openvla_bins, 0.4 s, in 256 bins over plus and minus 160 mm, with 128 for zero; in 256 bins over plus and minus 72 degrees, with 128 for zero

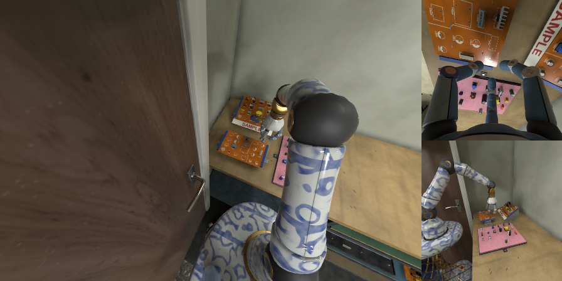R 276 -17 737, -1 60 80, 67 -59 45, 34, tips 0 -25 146, 22 12 147, -21 13 146. Base. Camera 678, 0 -59 -81

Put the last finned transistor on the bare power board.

211 131 138 128 116 111 62 128 128 128 128 128 128 128 128 128 128 128 128
